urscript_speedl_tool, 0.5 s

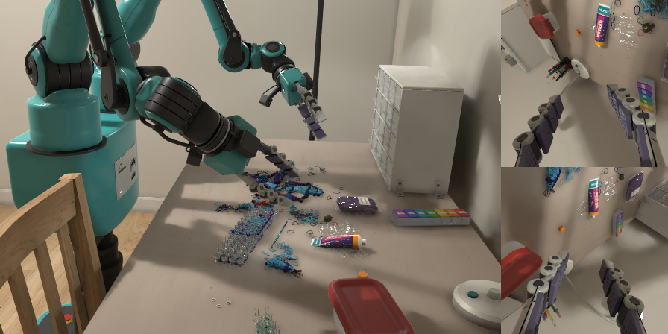R 67 325 833, 69 62 38, 30 -72 63, 44. L 171 310 1190, 42 51 -75, 14 78 61, 62. Camera 541, 1 33 94, 100 -2 0

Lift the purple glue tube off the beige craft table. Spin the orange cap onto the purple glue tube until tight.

speedl(in_tool([-0.040, 0.014, 0.118, 0.28, 0.46, -1.65]), a=5) # right
rq_move(158) # right
speedl(in_tool([0.037, -0.035, 0.098, -0.32, 0.23, 1.99]), a=5) # left
rq_move(120) # left
